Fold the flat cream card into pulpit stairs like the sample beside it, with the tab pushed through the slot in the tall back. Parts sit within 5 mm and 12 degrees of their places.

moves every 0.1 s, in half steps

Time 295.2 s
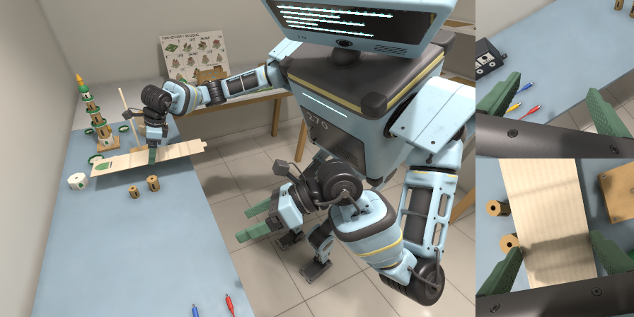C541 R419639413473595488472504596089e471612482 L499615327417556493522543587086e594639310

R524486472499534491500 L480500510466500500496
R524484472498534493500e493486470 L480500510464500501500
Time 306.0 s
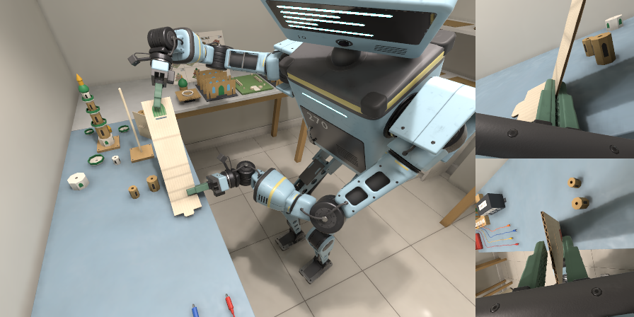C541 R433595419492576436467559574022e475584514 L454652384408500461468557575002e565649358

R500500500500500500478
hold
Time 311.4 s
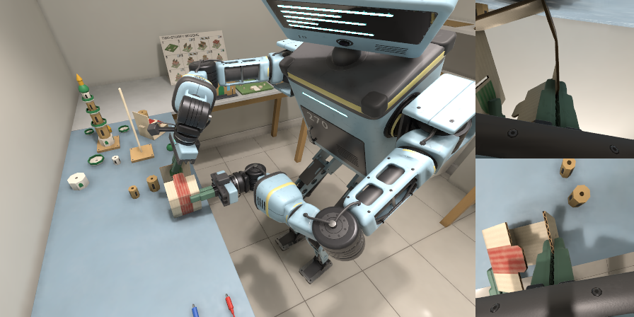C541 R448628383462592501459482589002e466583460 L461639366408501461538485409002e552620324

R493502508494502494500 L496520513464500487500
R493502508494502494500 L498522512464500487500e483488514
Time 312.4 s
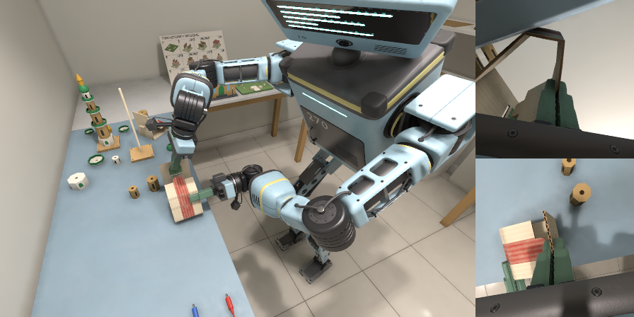C541 R447629386466594494459491591002e465585466 L460644370408501461533449421002e548617328

R499500496
R503498490
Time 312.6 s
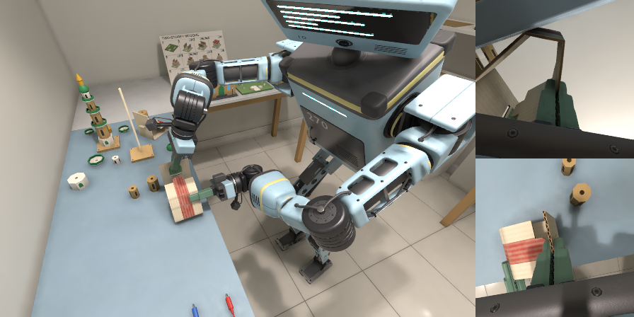C541 R447629385466594494459490591002e465585465 L460644370408501461533449421002e548617328

R504500489
R504502489
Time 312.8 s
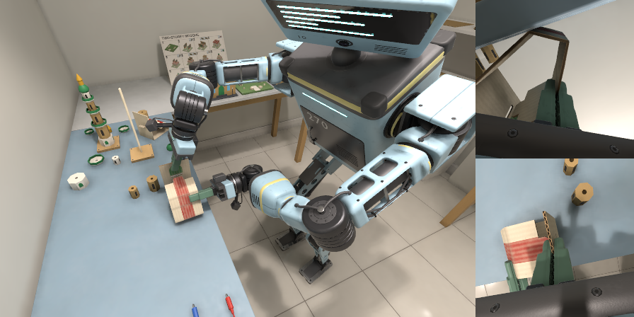C541 R448628384466594495459490591002e465585464 L460644369408501461533448421002e548617328

R501502492
hold
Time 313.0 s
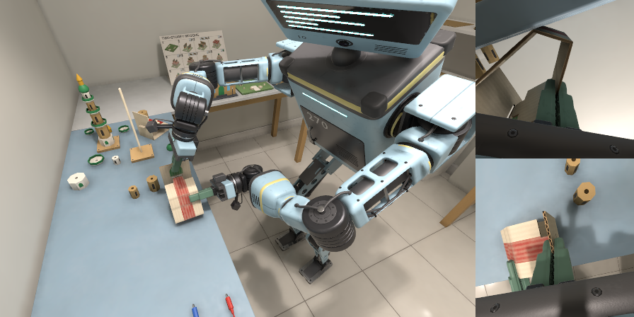C541 R448629383466594495459490591002e465585463 L460644369408501461533448421002e548617328

hold
R499500496
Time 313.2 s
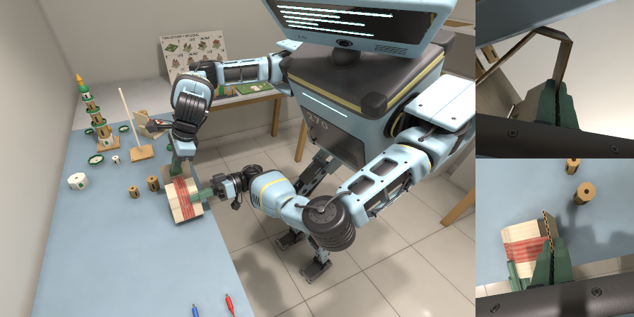C541 R448629383466594495459490591002e465585463 L460644369408501461533448421002e548617328

R502500494
R502500494
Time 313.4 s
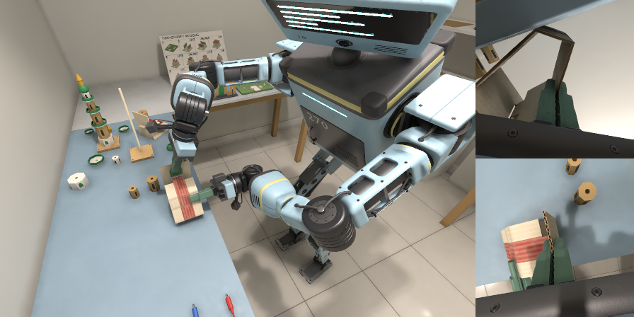C541 R449628383465594495459490591002e465585462 L460644369408501461533448421002e548617328

R500502494
R499502496
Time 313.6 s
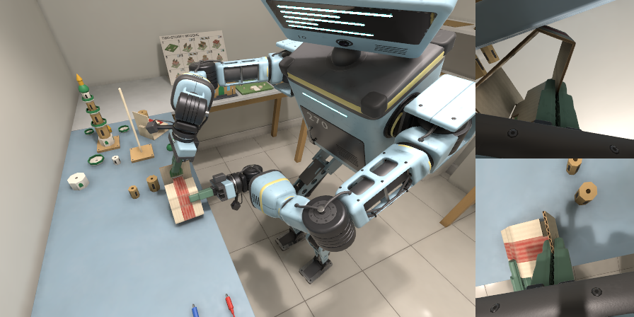C541 R449628382465594495459489591002e465584462 L460644369408501461533448421002e548617328

hold
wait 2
R499502496
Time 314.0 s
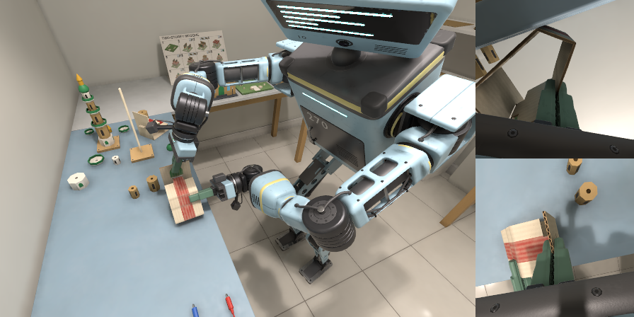C541 R449628382465594495459489591002e465585462 L460644369408501461533448421002e548617328

R500502494
R502502492
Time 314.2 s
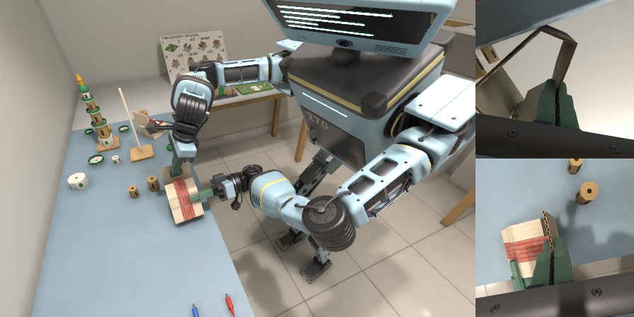C541 R449629382465594495459489591002e465585461 L460644369408501461533448421002e548617328

R503502490
R503502490
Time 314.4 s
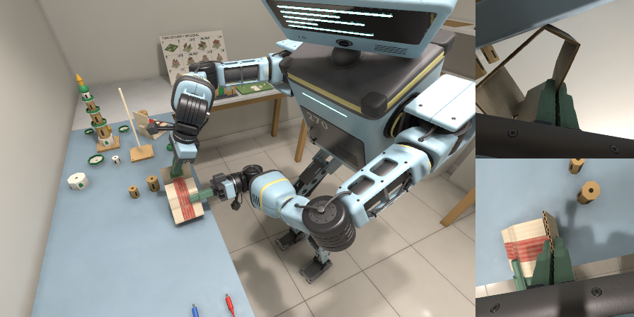C541 R449629381465594495459489591002e466585461 L460644369408501461533448421002e548617328

hold
R499502496
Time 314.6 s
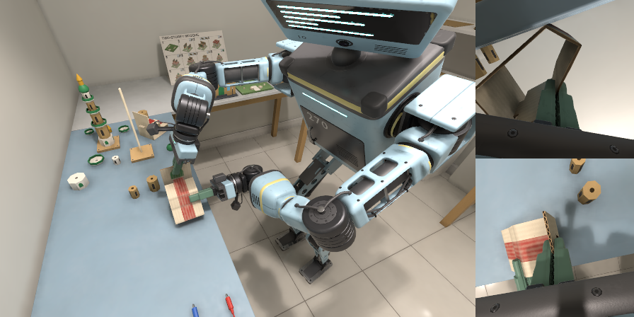C541 R449629381465594495459489591002e466585460 L460644369408501461533448421002e548617328

hold
hold
hold
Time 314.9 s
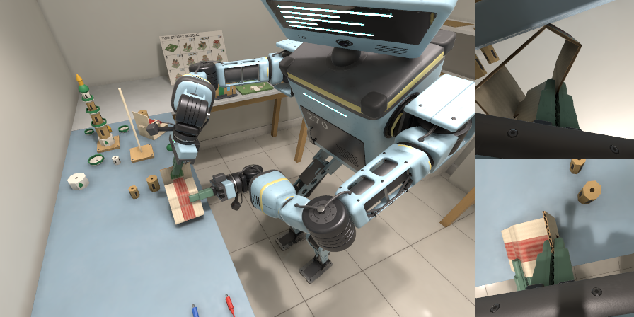C541 R449629381465594496459489591002e466585460 L460644369408501461533448421002e548617328

R497504501493502496500 L500506506508500507500
R496508507489502494500 L499508510516500509500
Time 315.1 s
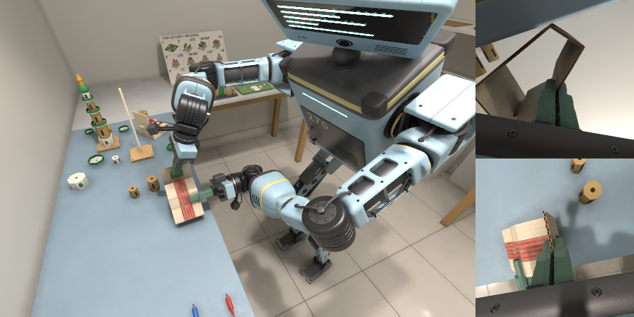C541 R449629381466594493459492591002e466585461 L460644370408501461534452419002e548617328

R494516513487502494500 L497512516525500514500
R493520515485502493500 L496516518533500517500
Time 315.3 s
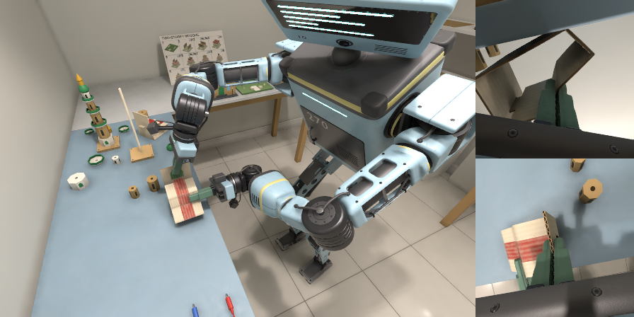C541 R449631383467594489459496591002e465586464 L459645371408500461536461415002e548619330

R493520517483502493500 L496518518534500517500
R493520517483500493500 L496516518534500517500
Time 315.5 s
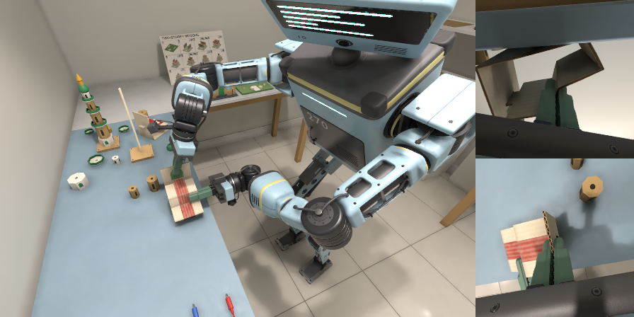C541 R448633385470594483459503591002e465589469 L458646373408500461538474411002e549622332

R493522515483500493500 L496518518534500517500
R495522515483500495500 L497518516535500515500
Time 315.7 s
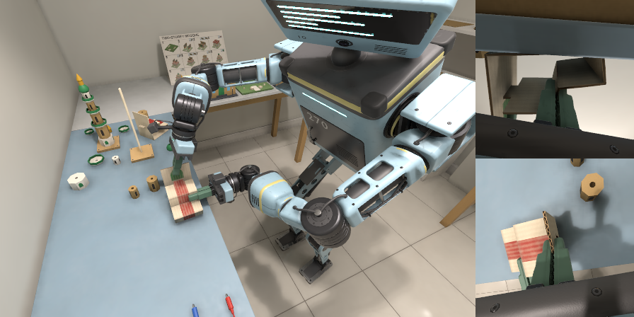C541 R447635386472593478459509591002e465591474 L458648374408500461539487409002e550625334

R496516511487502496500 L500514515529500513500
R498512508490502497500 L499510508522500509500
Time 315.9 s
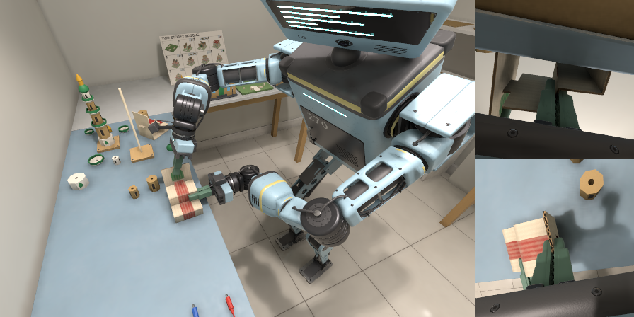C541 R447637388474593474459514590002e465593478 L457649376408499461539497408002e550627336

L501508504
R498502499
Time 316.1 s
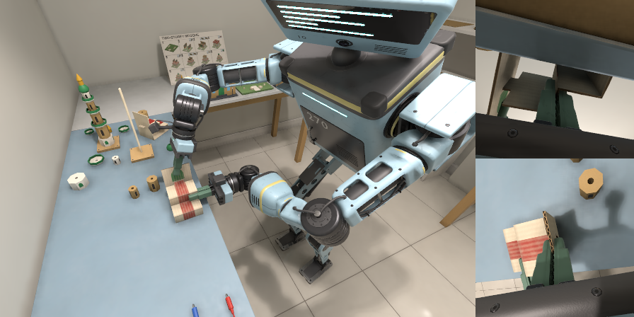C541 R447637388474593472459515590002e466594480 L457649376408499461539500408002e551628336

hold
R498502499
hold
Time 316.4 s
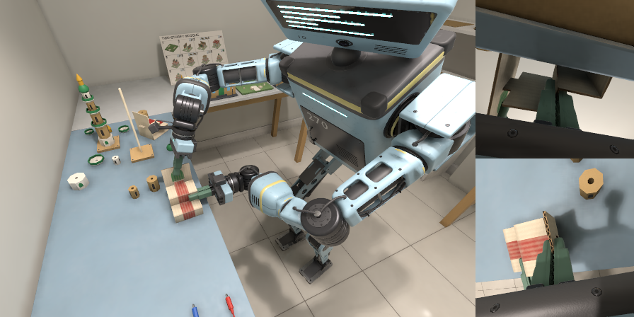C541 R447637388474593472459515590002e466594480 L457649376408500461539500408002e551628336

R499502497501500503500
R500502494505500504500 L502502501
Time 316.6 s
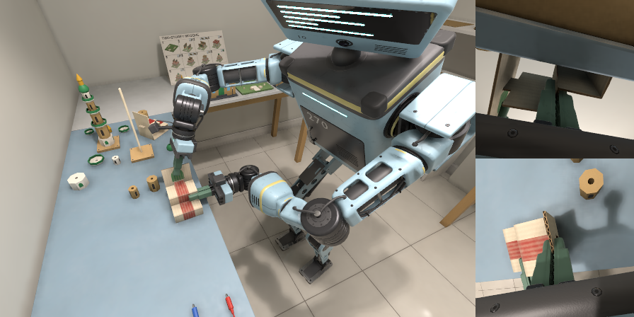C541 R447637388474593473459514590002e466593479 L457649376408500461539500408002e551628336

R503504490511502506500
R504504489513502506500
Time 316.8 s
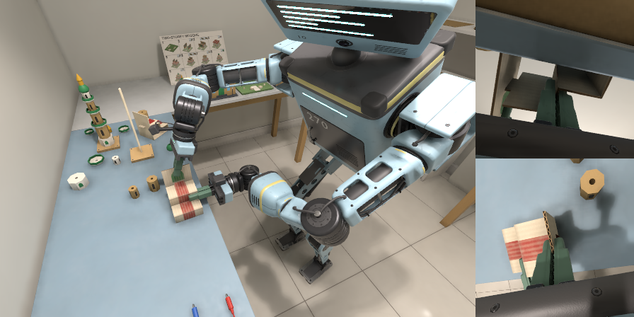C541 R448637386472593478459509591002e465593476 L457649376408500461539500408002e551628336

R504504487513502506500
R504504489513502506500
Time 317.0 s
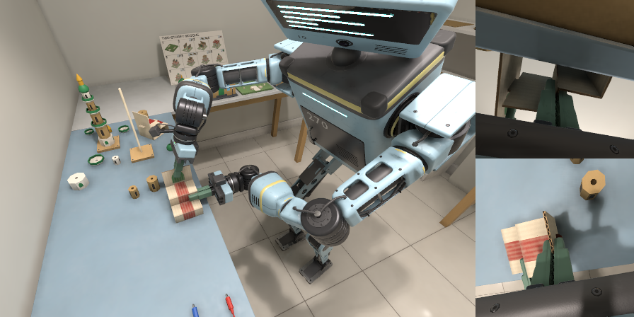C541 R448637385470594483459504591002e465592473 L457649376408500461539500408002e551628336

R503504490511500506500
R502504492507500504500
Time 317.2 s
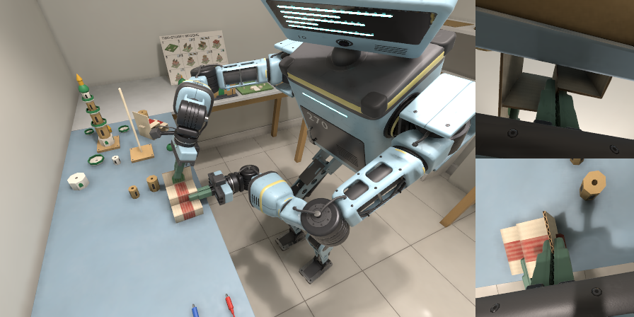C541 R449637384468594486458499591002e465591469 L457649376408500461539500408002e551628336

hold
hold
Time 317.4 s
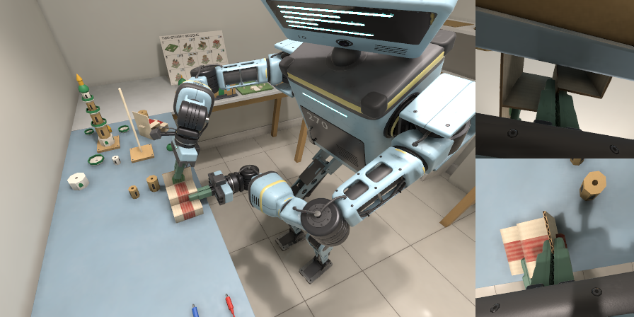C541 R449637384468594487458499591002e465591468 L457649376408500461539500408002e551628336

hold
L501502503502500501514
hold
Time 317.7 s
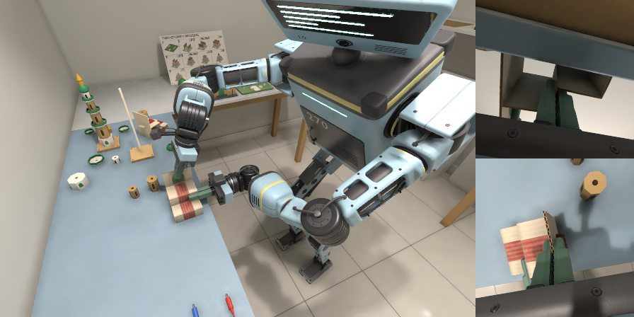C541 R449637384468594487458499591002e465591468 L457649376408500461539500408003e551628336

hold
hold
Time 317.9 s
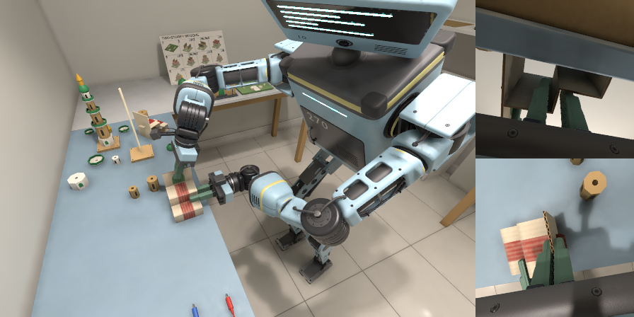C541 R449637384468594487458499591002e465591468 L458649376408500461539500408016e551628336

L502500501
L506502502e498496499
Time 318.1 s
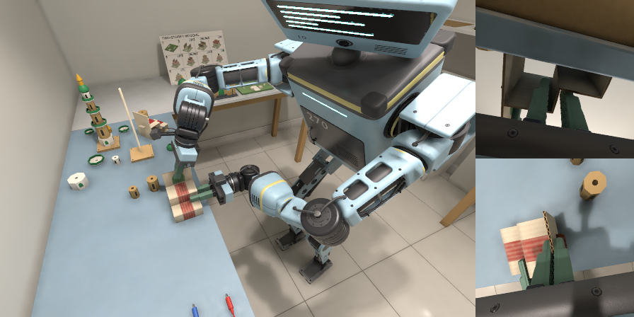C541 R449637384468594487458499591002e465591468 L458649376408500461539501408016e551628337

L515502505
L528502511
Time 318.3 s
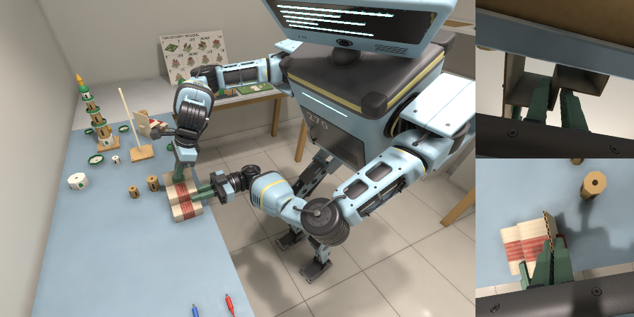C541 R449637384468594487458499591002e465591468 L459649377408500461539501408016e551628336

R498504499499502502528 L537502516
L543502518
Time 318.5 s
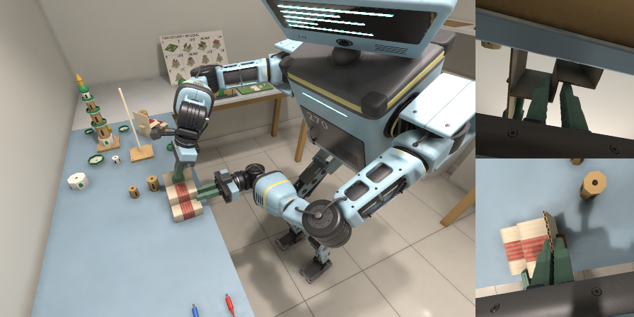C541 R449637384468594487459499591008e465591468 L464650379408500461539501408016e552629336

R502498501500500500526 L550502522500500500529
R506486502 L559500527
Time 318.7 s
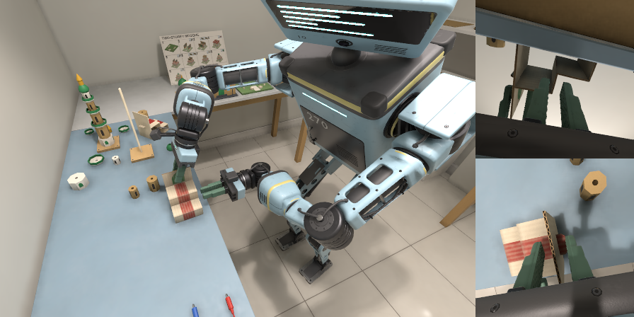C541 R449637384468594487459499591034e465591468 L469650381408500461539501408020e554631335

R511470506500500500508 L557500524500500500540e510512501
R515458507 L546502519e506508502
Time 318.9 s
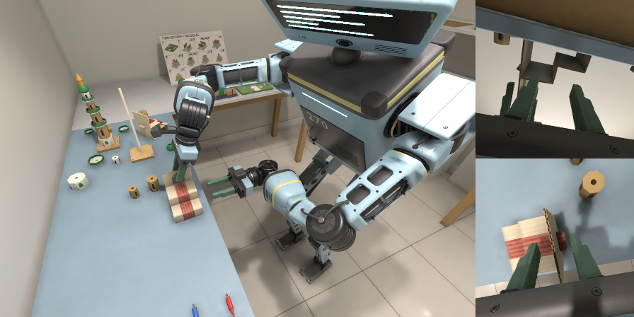C541 R450634384468594487459499591042e465590468 L476650384408500461539501408049e555632335

R519444506500500500512 L528500511
R525434508e497460503 L511500506
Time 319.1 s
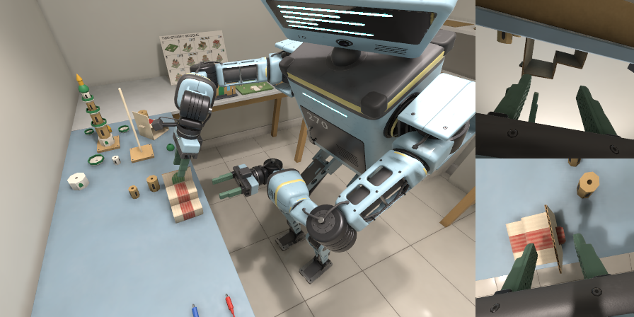C541 R452628385468594487459499591054e465587469 L479650385408500461539501408060e556633335

R522434509500500500506e498462499
R518448508e499474502
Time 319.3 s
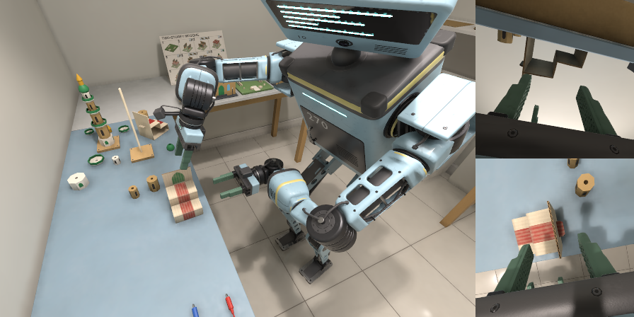C541 R454621386468594487459499591060e465583469 L479650385408500461539501408060e556633335

R511468504
R506488502
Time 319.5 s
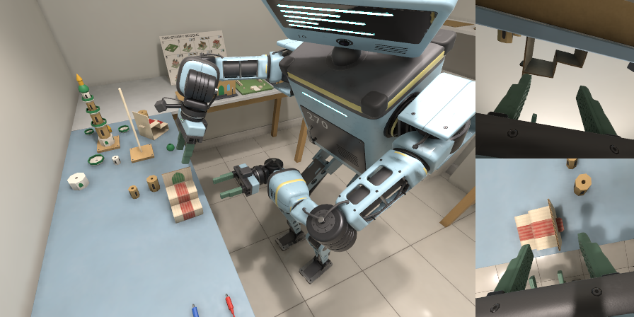C541 R456617387468594487459499591060e465581469 L479650385408500461539501408060e556633336

hold
hold
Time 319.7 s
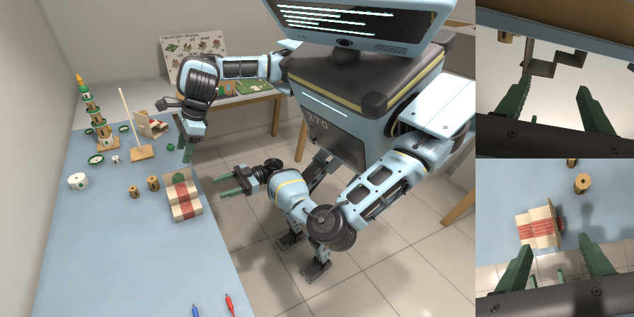C541 R456617387468594487459499591060e465580469 L479650385408500461539501408060e556633336

hold
hold
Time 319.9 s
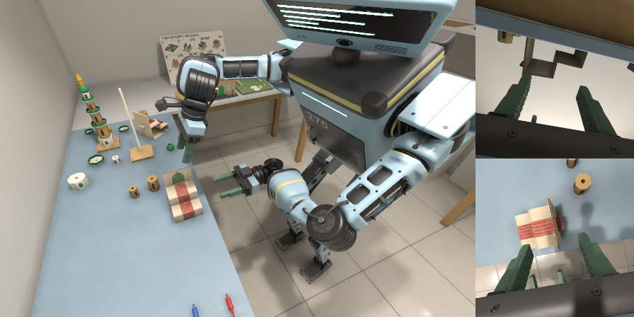C541 R456617387468594487459499591060e465581469 L479650385408500461539501408060e556633336

hold
hold
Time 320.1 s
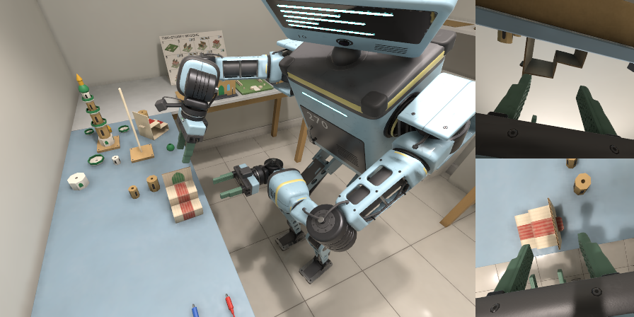C541 R456617387468594487459499591060e465581469 L479650385408500461539501408060e556633336

hold
hold
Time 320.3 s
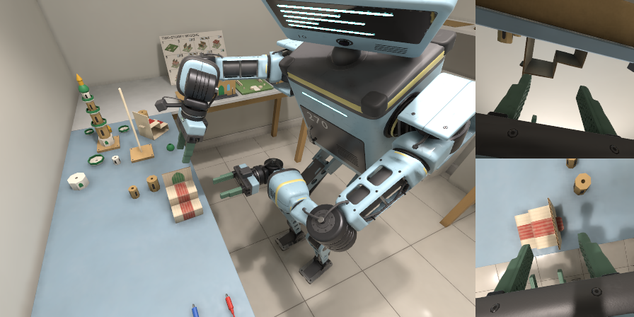C541 R456617387468594487459499591060e465581469 L479650385408500461539501408060e556633336

hold
hold
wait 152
done
